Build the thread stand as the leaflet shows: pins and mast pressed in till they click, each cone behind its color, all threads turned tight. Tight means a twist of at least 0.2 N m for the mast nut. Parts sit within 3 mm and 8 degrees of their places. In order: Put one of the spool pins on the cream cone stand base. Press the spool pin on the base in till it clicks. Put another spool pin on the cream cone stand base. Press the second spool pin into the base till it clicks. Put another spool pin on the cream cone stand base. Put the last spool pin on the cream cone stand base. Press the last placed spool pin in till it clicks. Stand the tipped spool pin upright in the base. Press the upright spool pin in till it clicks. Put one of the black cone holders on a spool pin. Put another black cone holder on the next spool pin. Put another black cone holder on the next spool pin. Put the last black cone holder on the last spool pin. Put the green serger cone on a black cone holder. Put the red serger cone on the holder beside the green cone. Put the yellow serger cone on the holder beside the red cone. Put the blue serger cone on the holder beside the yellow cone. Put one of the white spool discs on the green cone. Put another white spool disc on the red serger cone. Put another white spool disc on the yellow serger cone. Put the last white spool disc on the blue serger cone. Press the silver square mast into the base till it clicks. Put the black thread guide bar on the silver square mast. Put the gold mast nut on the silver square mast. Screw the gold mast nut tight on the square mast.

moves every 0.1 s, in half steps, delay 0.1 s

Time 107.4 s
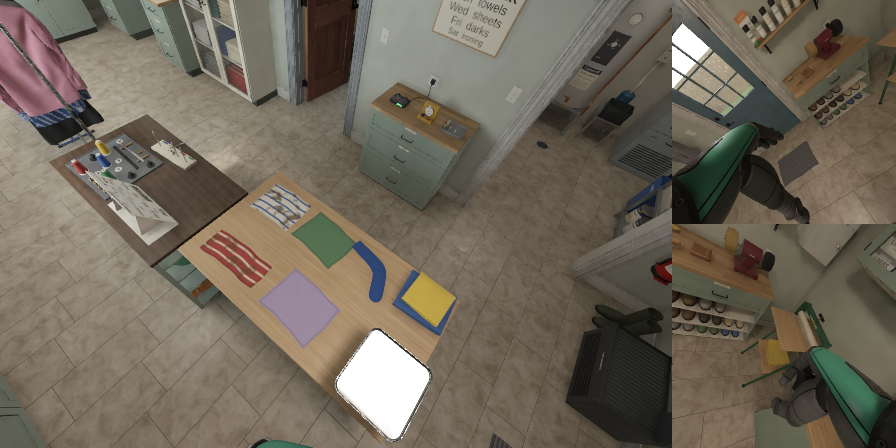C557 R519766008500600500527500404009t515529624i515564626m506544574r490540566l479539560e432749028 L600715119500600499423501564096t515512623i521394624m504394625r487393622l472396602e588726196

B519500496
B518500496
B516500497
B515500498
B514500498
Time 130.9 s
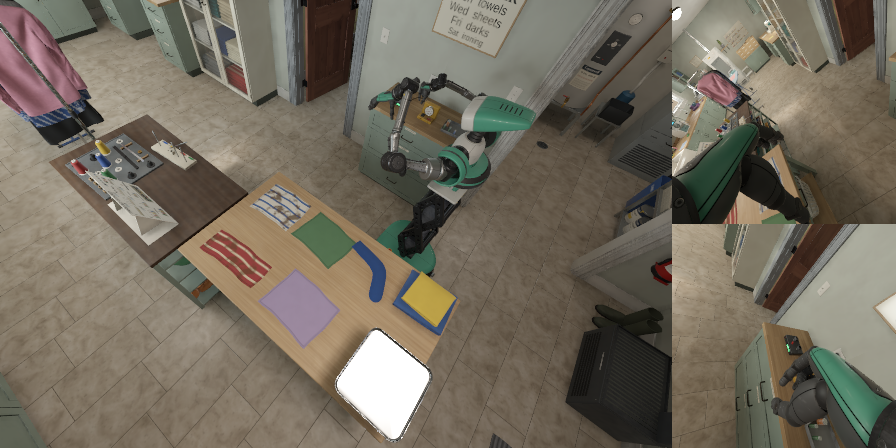C557 R657766678500600500475500597009t515529624i515564626m506544574r490540566l479539560e745749656 L574715568500600501576501435096t515512623i521394624m504394625r487393622l472396602e585726490

B547502505
B548502505
B548502504
B548502504
B547502505
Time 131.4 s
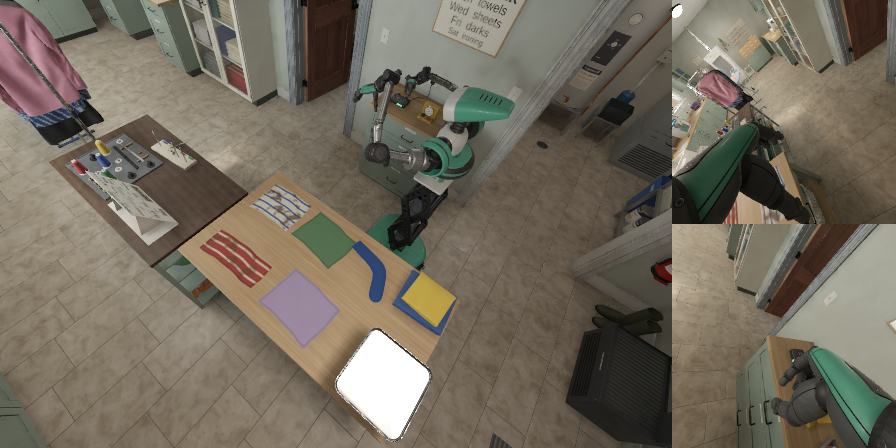C557 R635766692500600500473500596009t515529624i515564626m506544574r490540566l479539560e724749672 L554715581500600501577501436096t515512623i521394624m504394625r487393622l472396602e567726503

B547502505
B547502505
B547502505
B546502505
B546502504
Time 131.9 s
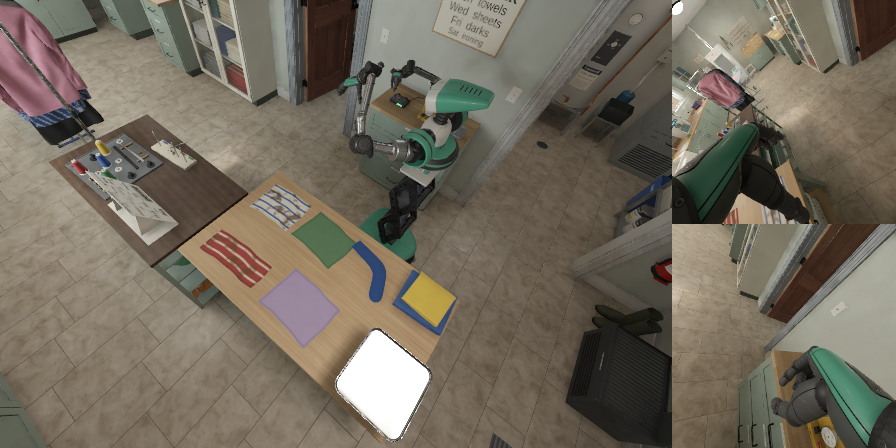C557 R613766706500600500471500596009t515529624i515564626m506544574r490540566l479539560e702749687 L534715593500600501578501438096t515512623i521394624m504394625r487393622l472396602e548726516

B545502504
B544502504
B542501504
B542501504
B541502505
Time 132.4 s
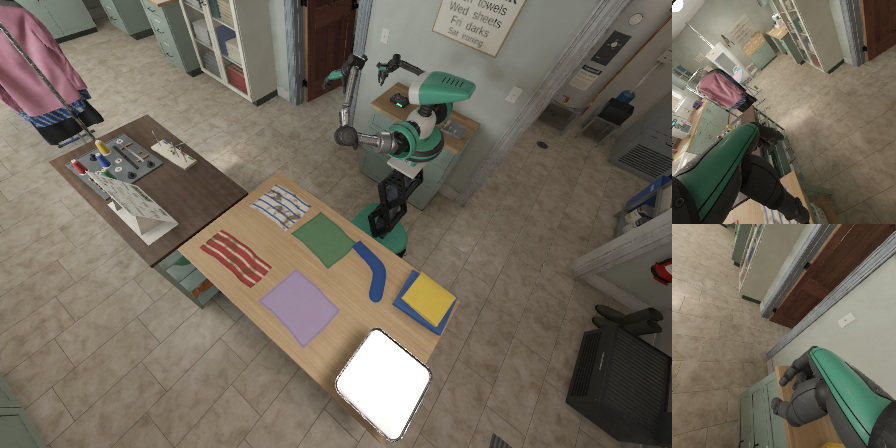C557 R593766719500600500470500595009t515529624i515564626m506544574r490540566l479539560e682749701 L515715605500600501579501439096t515512623i521394624m504394625r487393622l472396602e530726528

B539502504
B537501504
B536501504
B535502504
B533502503
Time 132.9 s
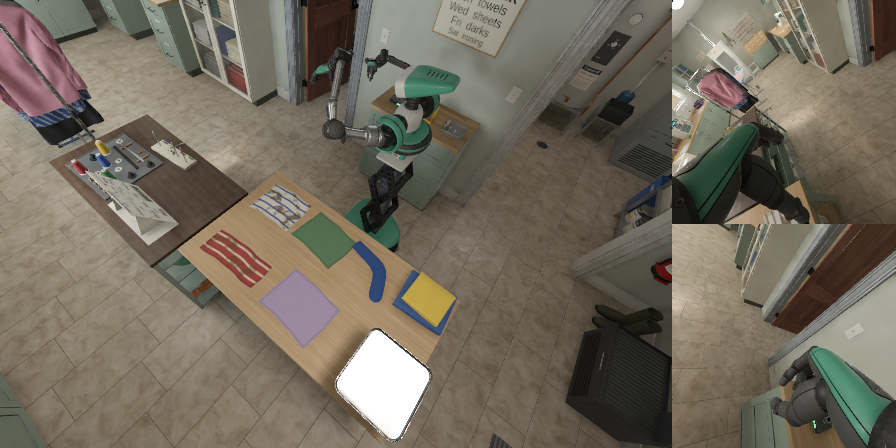C557 R575766729500600500468500595009t515529624i515564626m506544574r490540566l479539560e664749714 L499715615500600501580501440096t515512623i521394624m504394625r487393622l472396602e515726538

B532501503
B530501503
B528501503
B525501502
B523501502
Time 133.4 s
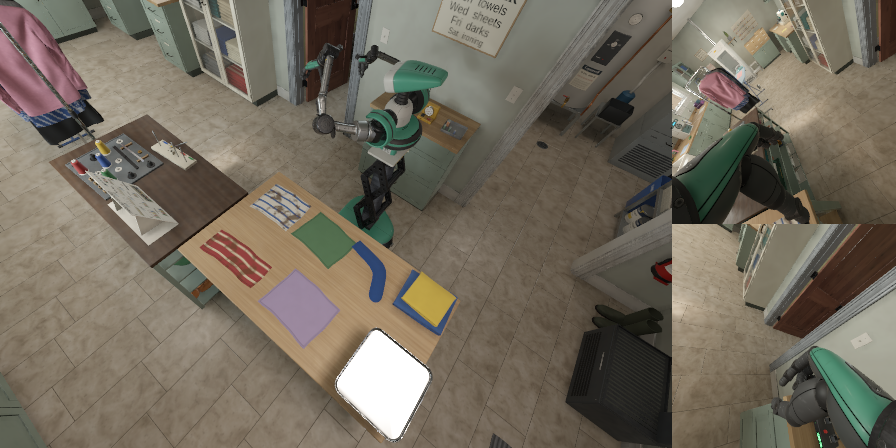C557 R561766737500600500468500595009t515529624i515564626m506544574r490540566l479539560e649749723 L487715622500600501581501441096t515512623i521394624m504394625r487393622l472396602e502726546

B521501502
B519501502
B517500502
B515500502
B513500501
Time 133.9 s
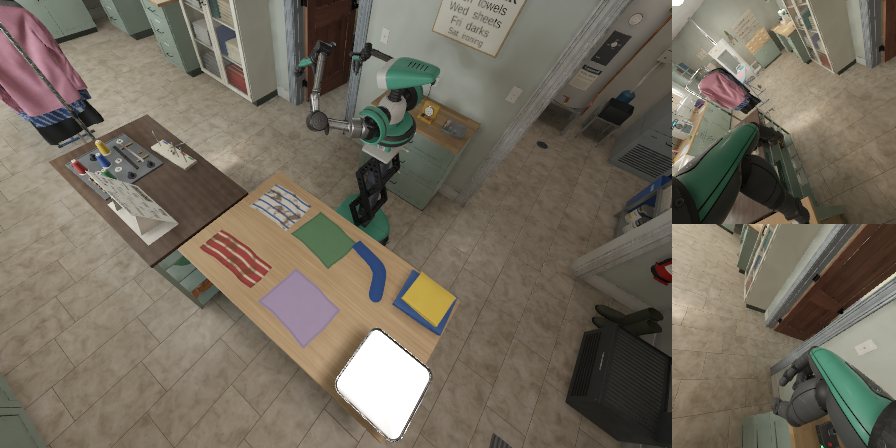C557 R552766742500600500467500594009t515529624i515564626m506544574r490540566l479539560e640749729 L478715627500600501581501441096t515512623i521394624m504394625r487393622l472396602e494726551

B511501501
B508501501
B505500501
B503500500
hold
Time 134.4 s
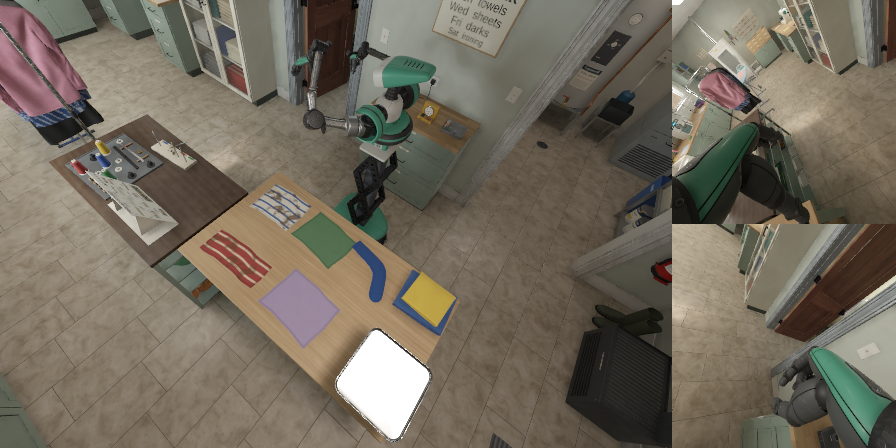C557 R547766745500600500467500594009t515529624i515564626m506544574r490540566l479539560e635749732 L474715629500600501581500442096t515512623i521394624m504394625r487393622l472396602e490726554

B502500500
B504500500
B506500501
B508501501
B511501501
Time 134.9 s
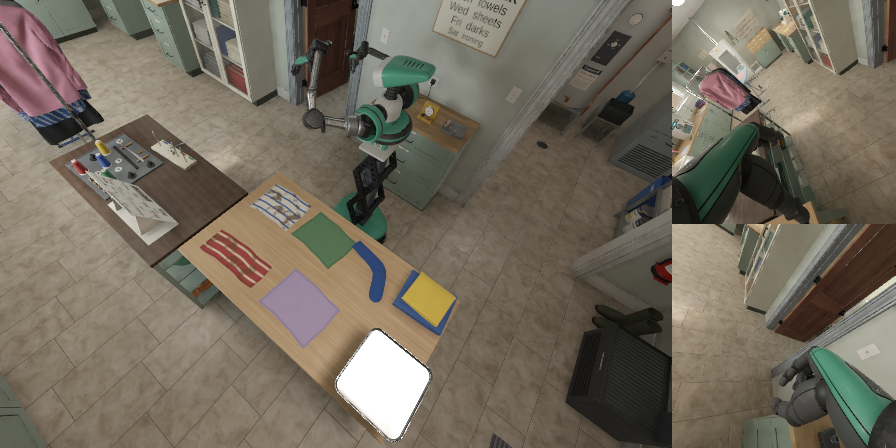C557 R545766746500600500466500594009t515529624i515564626m506544574r490540566l479539560e633749733 L473715630500600501581501442096t515512623i521394624m504394625r487393622l472396602e489726554

B514501501
B516500502
B518500502
B520501502
B522501502
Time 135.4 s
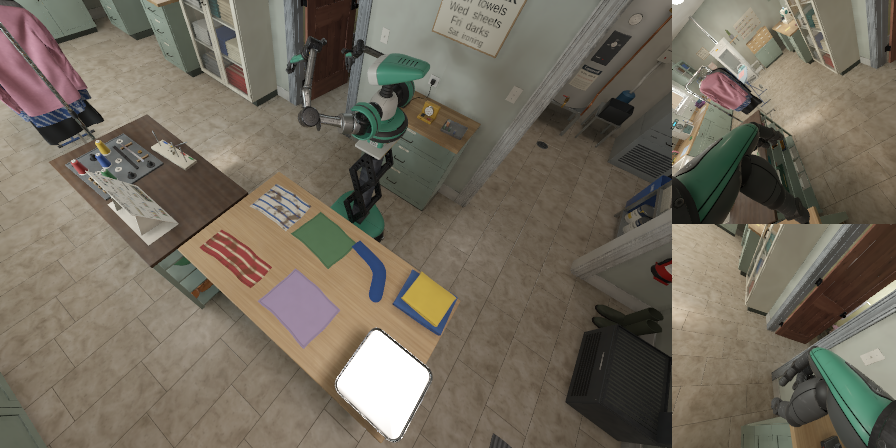C557 R538766750500600500466500594009t515529624i515564626m506544574r490540566l479539560e627749738 L466715633500600501582501442096t515512623i521394624m504394625r487393622l472396602e483726558

B524501502
B526501503
B528501503
B530501503
B532501503
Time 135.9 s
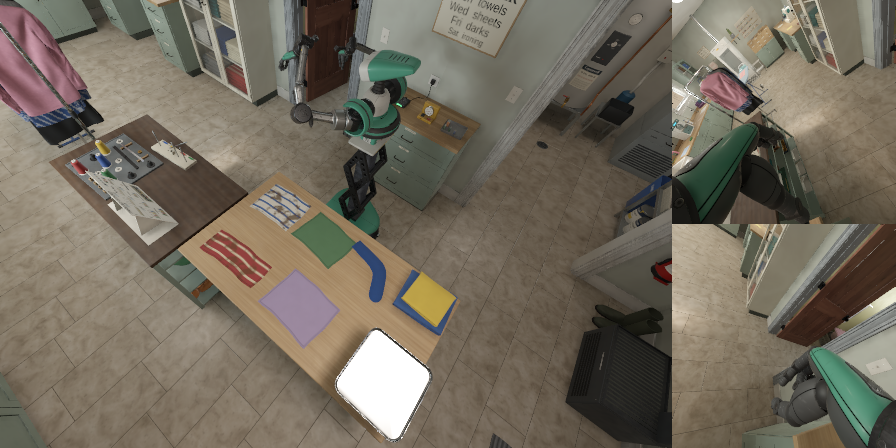C557 R527766756500600500465500594009t515529624i515564626m506544574r490540566l479539560e615749745 L456715639500600501582501443096t515512623i521394624m504394625r487393622l472396602e473726564

B534502504
B536502504
B537502504
B538501504
B540501504
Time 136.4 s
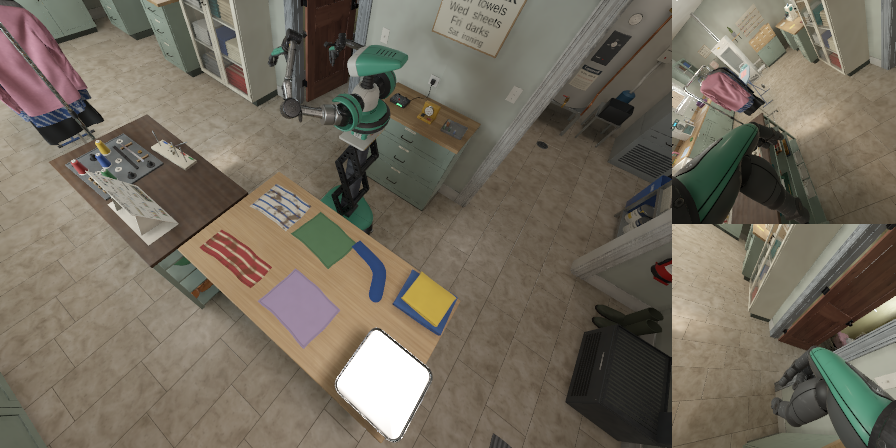C557 R508766766500600500464500593009t515529624i515564626m506544574r490540566l479539560e598749755 L439715647500600501583501444096t515512623i521394624m504394625r487393622l472396602e458726572

B542502504
B542502504
B543502504
B544502505
B545502505
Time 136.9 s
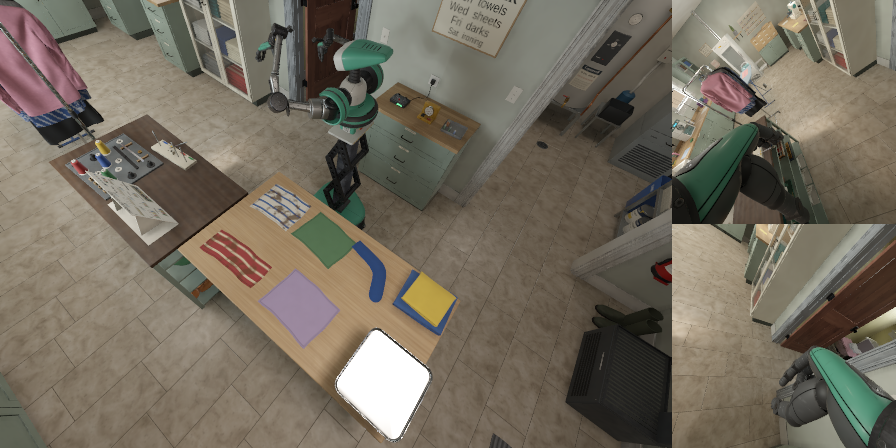C557 R488766776500600500462500593009t515529624i515564626m506544574r490540566l479539560e578749766 L420715657500600501584501445096t515512623i521394624m504394625r487393622l472396602e441726581

B546502505
B547502505
B547502505
B547502505
B548502505
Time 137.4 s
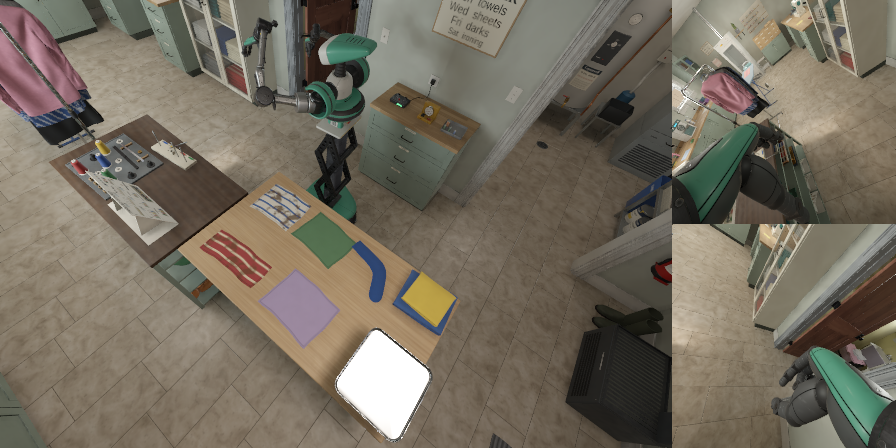C557 R465766787500600500461500592009t515529624i515564626m506544574r490540566l479539560e556749779 L399715667500600501585501447096t515512623i521394624m504394625r487393622l472396602e422726592

B548502505
B547502504
B547502504
B547502505
B547502505
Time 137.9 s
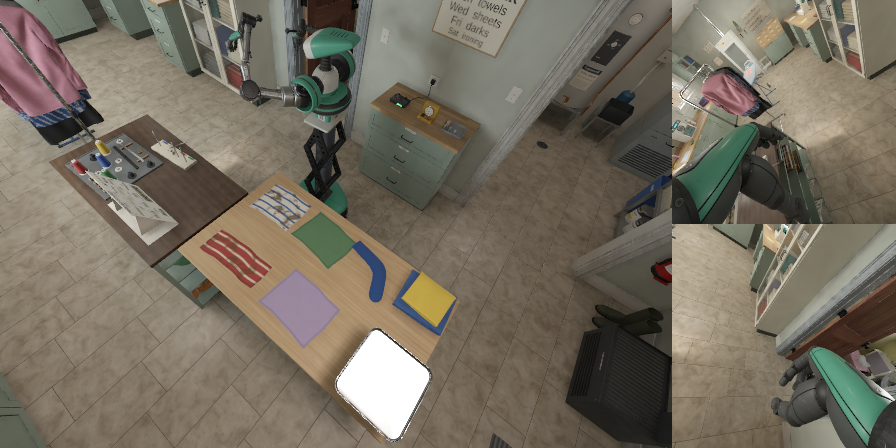C557 R441766798500600500459500591009t515529624i515564626m506544574r490540566l479539560e532749792 L378715677500600501586501448096t515512623i521394624m504394625r487393622l472396602e402726602

B546502505
B546502505
B545502505
B545502504
B543502504
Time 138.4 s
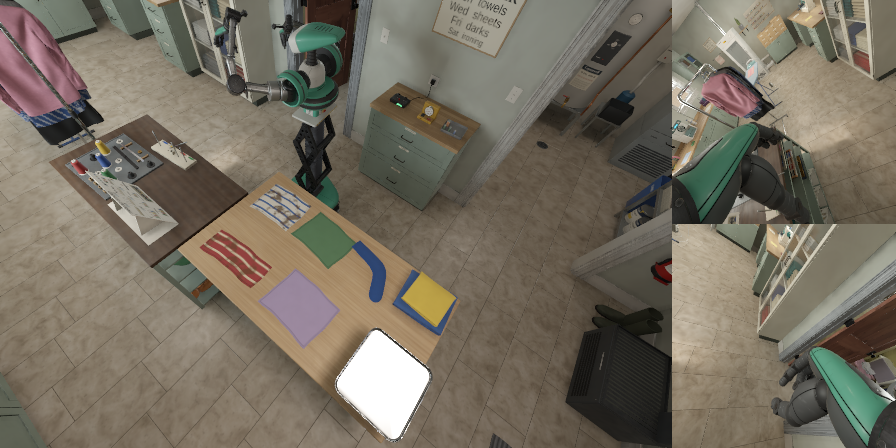C557 R418766809500600500458500591009t515529624i515564626m506544574r490540566l479539560e509749803 L357715686500600501587501450096t515512623i521394624m504394625r487393622l472396602e382726612

B542502504
B541501505
B540501504
B538502504
B537502504
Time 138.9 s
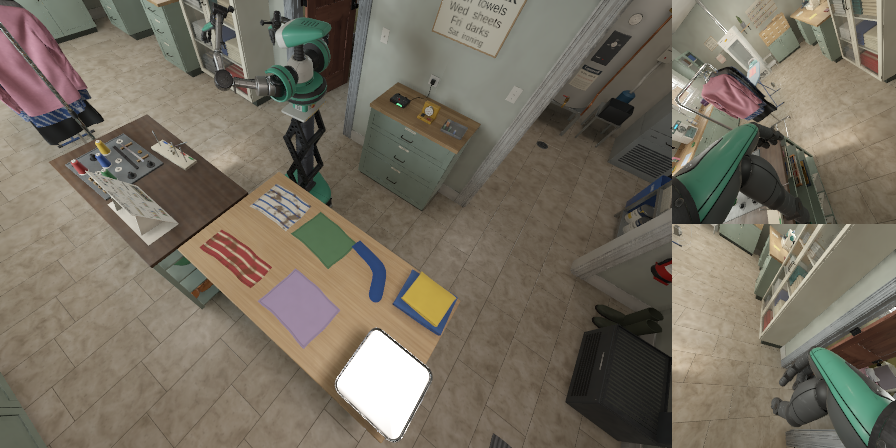C557 R397766818500600500456500590009t515529624i515564626m506544574r490540566l479539560e488749814 L338715694500600501587501451096t515512623i521394624m504394625r487393622l472396602e364726620

B536501504
B534501503
B532502503
B530502503
B528501503
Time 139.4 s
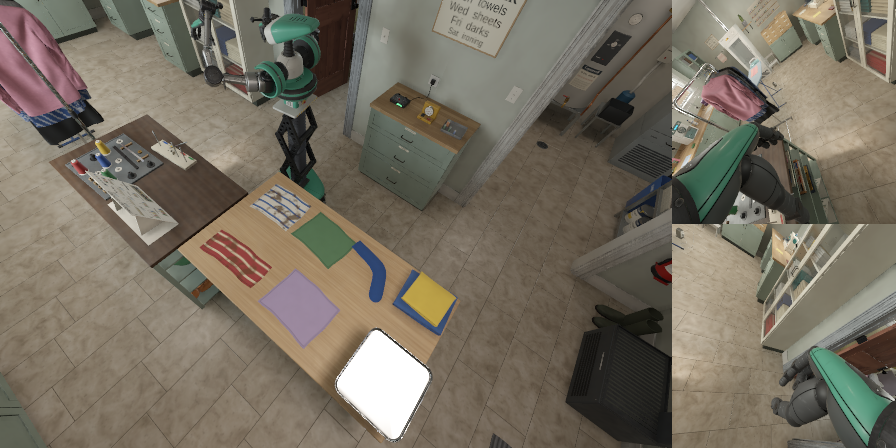C557 R381766824500600500455500589009t515529624i515564626m506544574r490540566l479539560e470749822 L323715700500600500588501452096t515512623i521394624m504394625r487393622l472396602e348726627

B526501503
B524501503
B522501502
B520501502
B518501502
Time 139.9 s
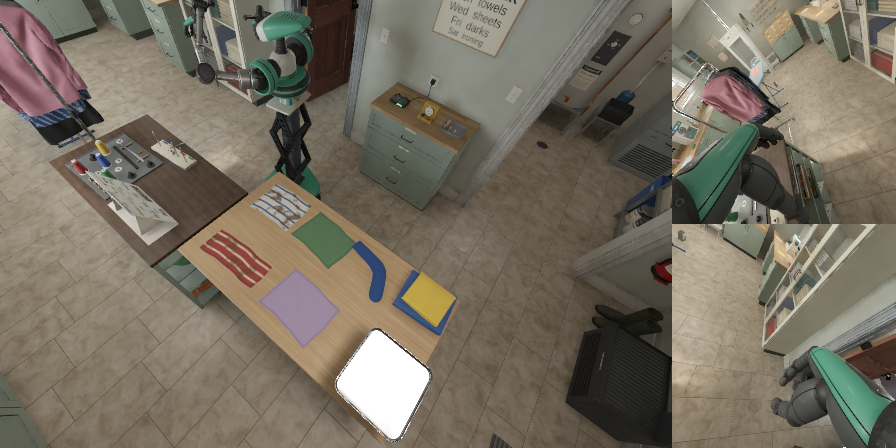C557 R367766830500600500454500589009t515529624i515564626m506544574r490540566l479539560e457749828 L310715705500600501588501453096t515512623i521394624m504394625r487393622l472396602e337726632

B516500502
B513500501
B511500501
B509501501
B506500501
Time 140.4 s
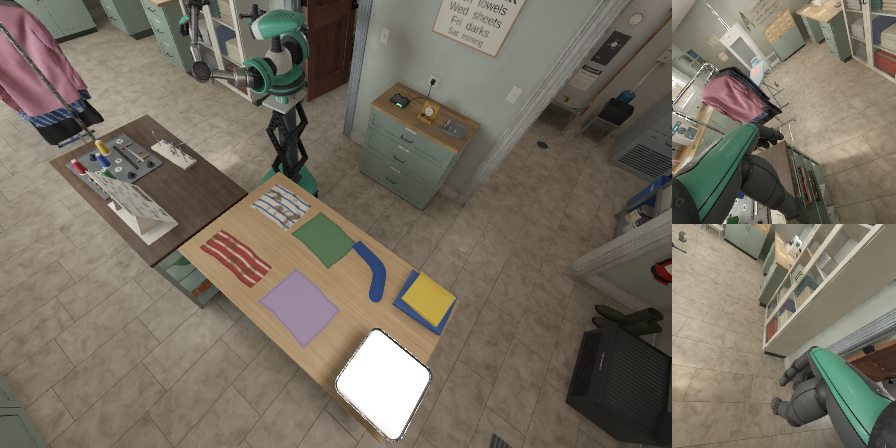C557 R360766833500600500454500589009t515529624i515564626m506544574r490540566l479539560e450749832 L304715708500600500589501454096t515512623i521394624m504394625r487393622l472396602e331726635

B503500500
hold
hold
hold
hold
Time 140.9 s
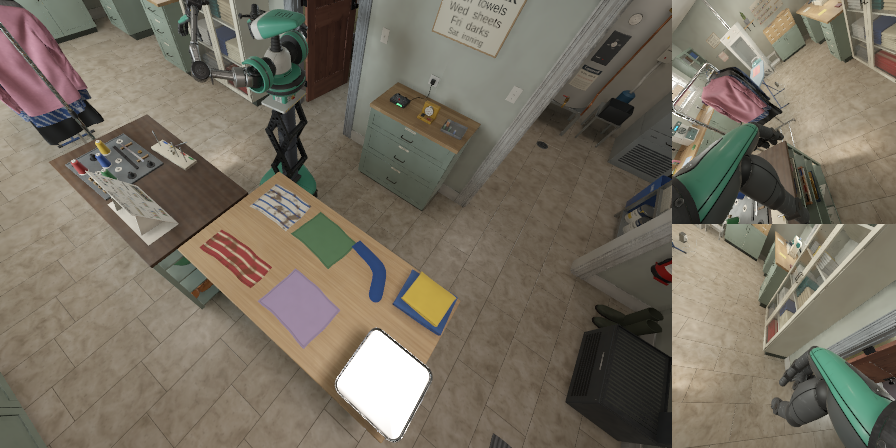C557 R359766833500600500454500589009t515529624i515564626m506544574r490540566l479539560e448749833 L303715708500600501589501454096t515512623i521394624m504394625r487393622l472396602e329726635

hold
hold
B501500501
B503499505
B506497510
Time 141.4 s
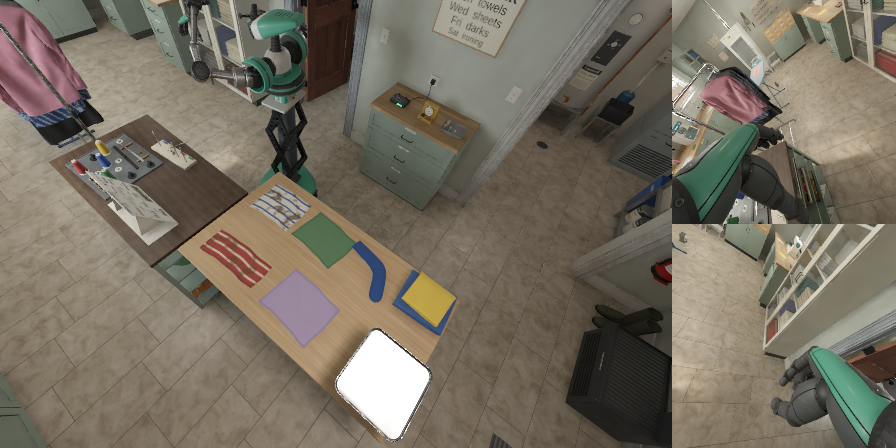C557 R359766833500600500454500589009t515529624i515564626m506544574r490540566l479539560e448749833 L303715708500600501589501454096t515512623i521394624m504394625r487393622l472396602e329726635

B509496515
B513495520
B516494525
B519493530
B522492535
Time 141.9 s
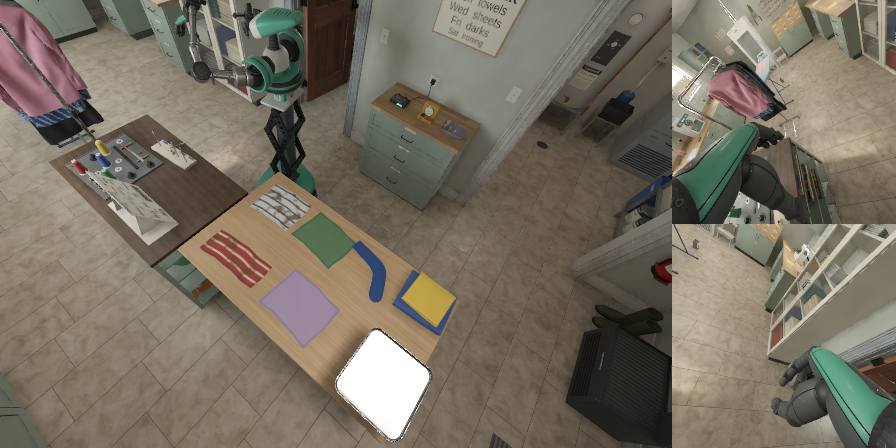C557 R346766833500600500448500585009t515529624i515564626m506544574r490540566l479539560e437749838 L299715704499600501592501460096t515512623i521394624m504394625r487393622l472396602e330726634

B525491539
B528490543
B531489548
B533488552
B535488555
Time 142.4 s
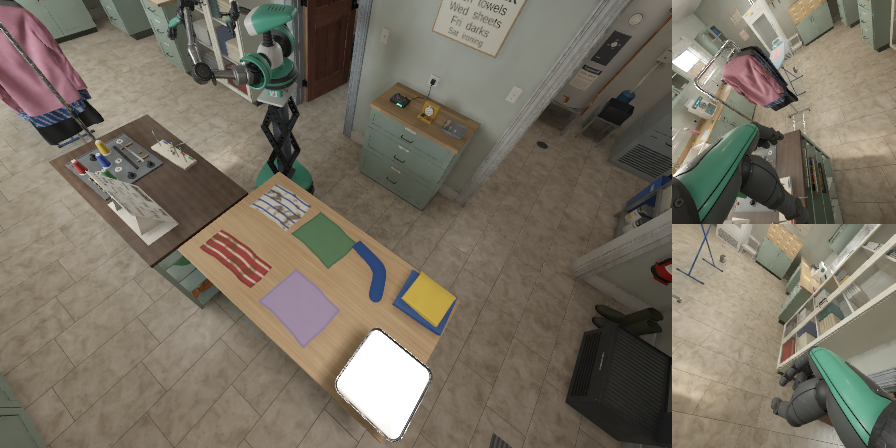C557 R321766831500600500437500577009t515529624i515564626m506544574r490540566l479539560e408749849 L292715697499600501596501473096t515512623i521394624m504394625r487393622l472396602e332726632

B538487559
B540487562
B541486565
B543486567
B545485570
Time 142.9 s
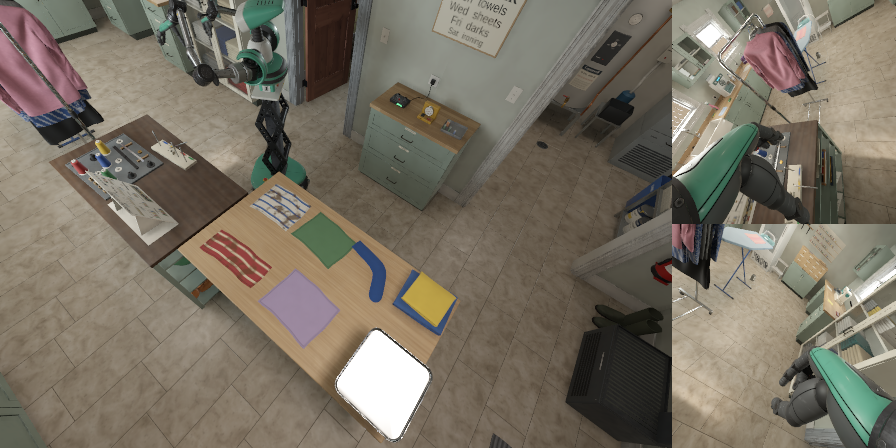C557 R278766819500600500420500560009t515529624i515564626m506544574r490540566l479539560e364749856 L282715682499600500600501496096t515512623i521394624m504394625r487393622l472396602e336726628

B546485571
B546484573
B547484574
B548484574
B549484574
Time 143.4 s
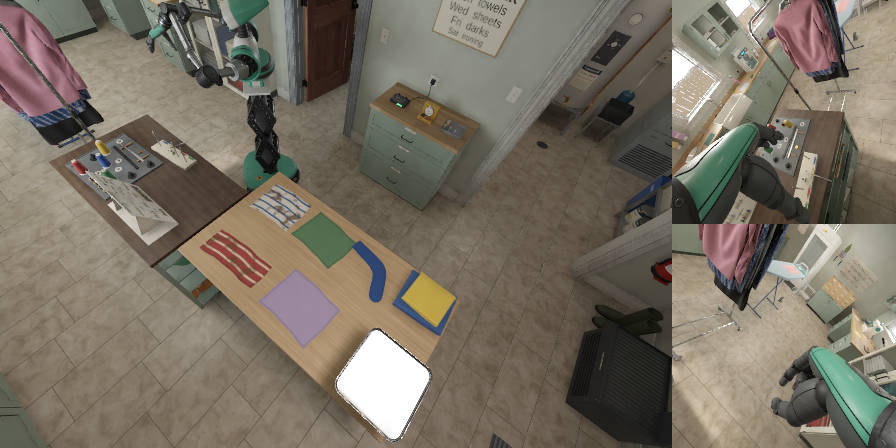C557 R240766798500600500408500540009t515529624i515564626m506544574r490540566l479539560e310749853 L275715665499600500598501519096t515512623i521394624m504394625r487393622l472396602e341726625

B548484575
B548485575
B548485574
B547485573
B546485572
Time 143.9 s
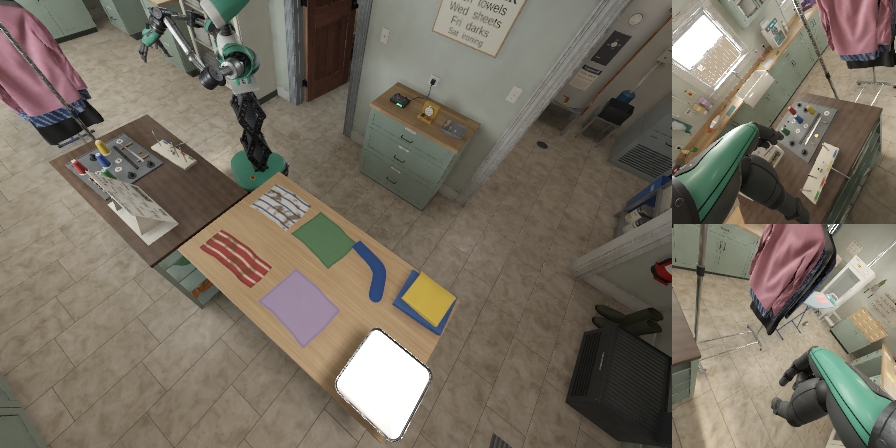C557 R201766760500600500401500512009t515529624i515564626m506544574r490540566l479539560e256749835 L273715643499600500588501547096t515512623i521394624m504394625r487393622l472396602e347726623

B545485570
B543485568
B541486565
B540486563
B539487560
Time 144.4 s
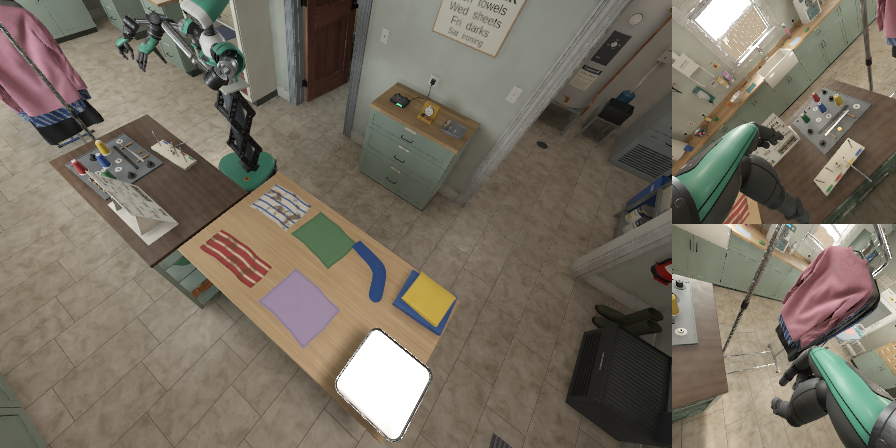C557 R178766720500600500401500487009t515529624i515564626m506544574r490540566l479539560e213749806 L276715624499600500574501567096t515512623i521394624m504394625r487393622l472396602e353726623

B536487556
B534488552
B531489549
B529490545
B525491540
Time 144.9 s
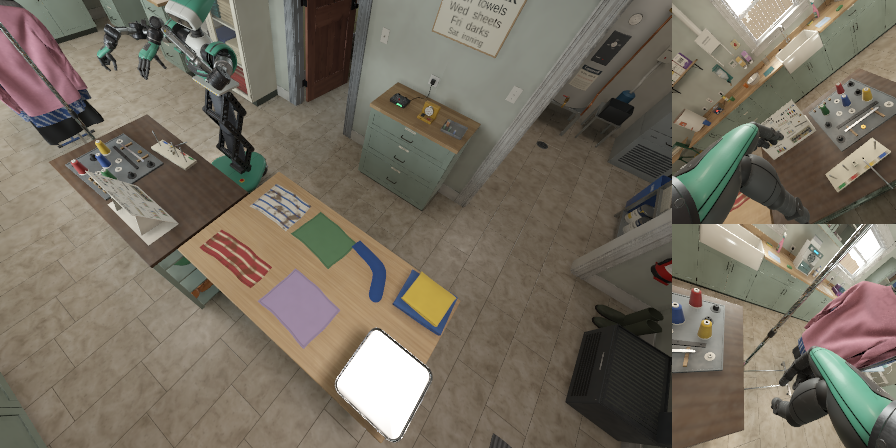C557 R167767685500600500405500469009t515529624i515564626m506544574r490540566l479539560e184749776 L281715610500600500560501580096t515512623i521394624m504394625r487393622l472396602e357726624

B523492536
B520493532
B517493527
B513495521
B510496516
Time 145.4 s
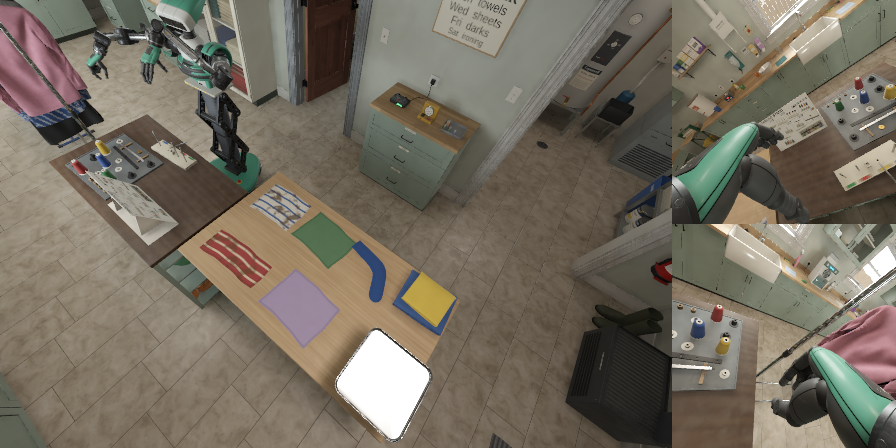C557 R164766665500600500409500458009t515529624i515564626m506544574r490540566l479539560e169749754 L286715603499600500551501586096t515512623i521394624m504394625r487393622l472396602e360726625

B507497511
B504498506
hold
hold
hold
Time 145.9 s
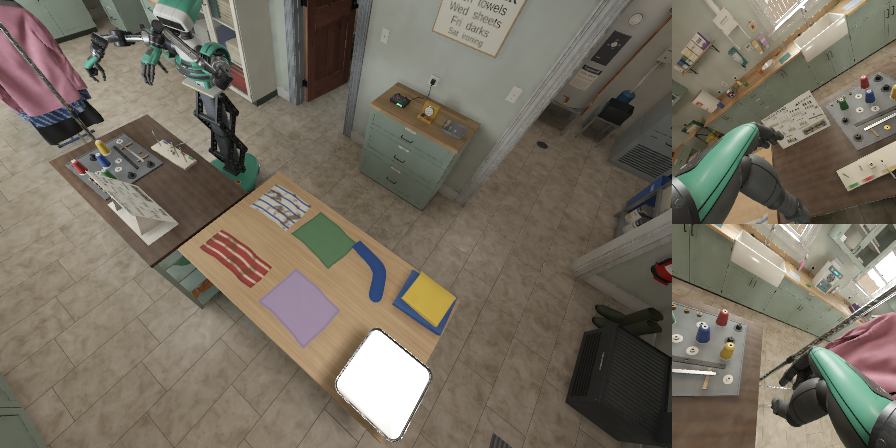C557 R163766659500600500411500455009t515529624i515564626m506544574r490540566l479539560e165749747 L288715601499600500548501588096t515512623i521394624m504394625r487393622l472396602e361726626

R517514493499488502500
R532530485500476504500
R545542478502468505500
R548544475500464504500
R551546474499462506500
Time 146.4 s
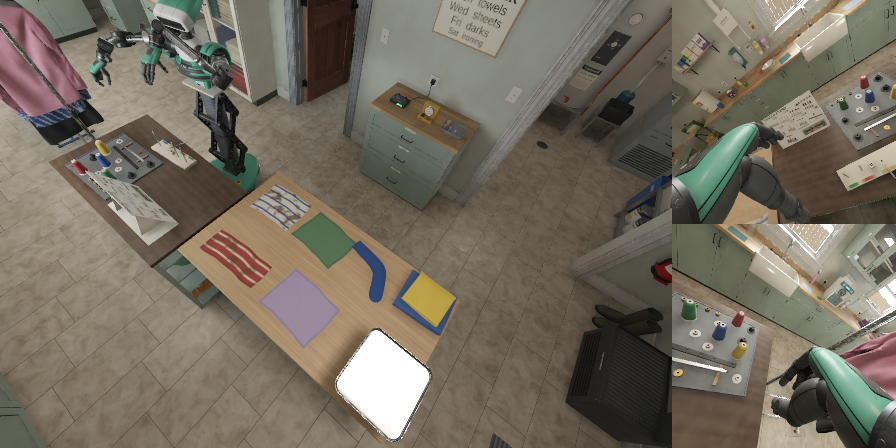C557 R170773656497600501420498441009t515529624i515564626m506544574r490540566l479539560e165750748 L288715601499600500548501588096t515512623i521394624m504394625r487393622l472396602e361726626

R552546477499462506500
R552546477499462506500
R550546476500462504500
R551546474500462504500
R551546474500462504500
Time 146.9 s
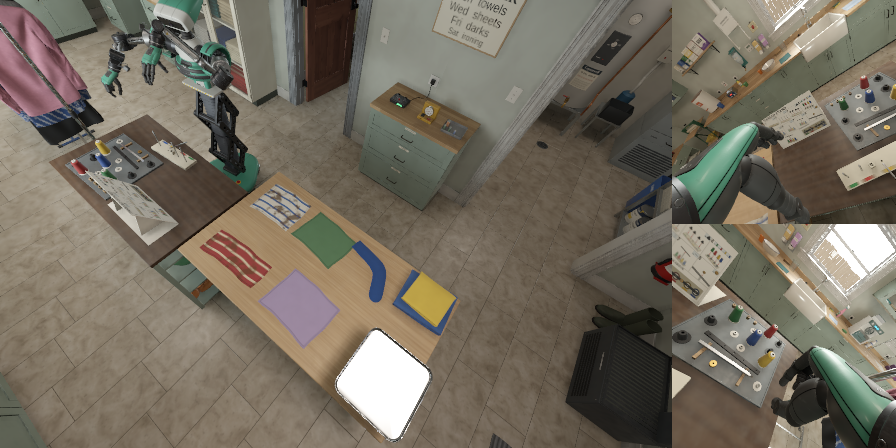C557 R183785649492600499444495417009t515529624i515564626m506544574r490540566l479539560e166755747 L288715601499600500548501588096t515512623i521394624m504394625r487393622l472396602e361726626

R550546476499462506500
R550548476499462506500
R550546476499462506500
R550546476499462506500e504514484
R550546476498464504500
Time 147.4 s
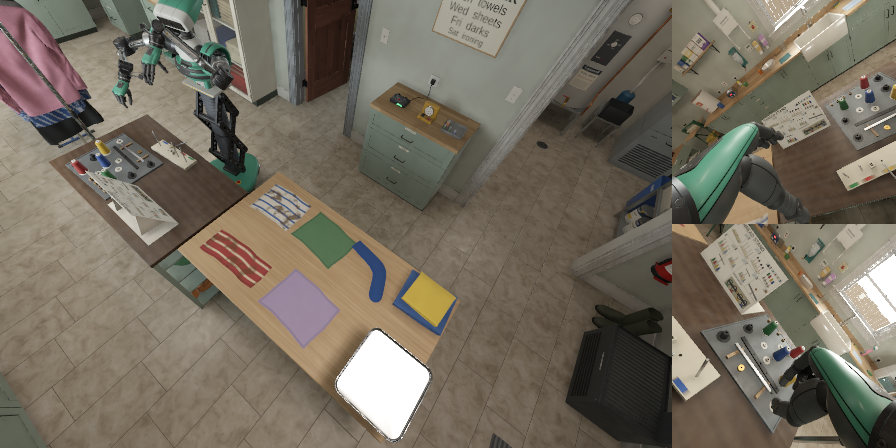C557 R196797643487599496476493403009t515529624i515564626m506544574r490540566l479539560e167760744 L288715601499600500548501588096t515512623i521394624m504394625r487393622l472396602e361726626

R550546476498464504500
R550546476499462506500
R550546476499462506500
R548546475499462506500
R550546476500462504500
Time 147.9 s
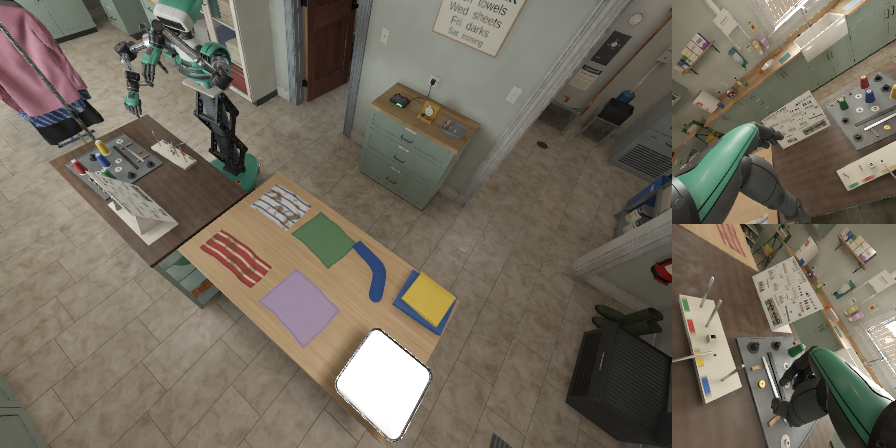C557 R209809636485598491510493401009t515529624i515564626m506544574r490540566l479539560e169765738 L288715601499600500548501588096t515512623i521394624m504394625r487393622l472396602e361726626

R550546476500462504500
R550546476499464506500
R549548478499464506500
R548546477499462506500
R548546475498462504500
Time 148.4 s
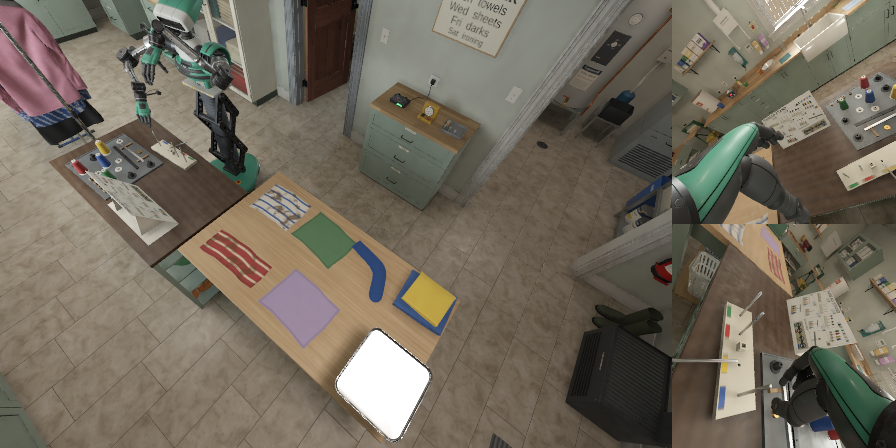C557 R222822630483598486542495410009t515529624i515564626m506544574r490540566l479539560e172771730 L288715601499600500548501588096t515512623i521394624m504394625r487393622l472396602e360726626

R550544476498462504500
R550546476500462504500e520508456
R548546475499462506500e522506453
R548546475499464506500e524506452
R548546477499464506500
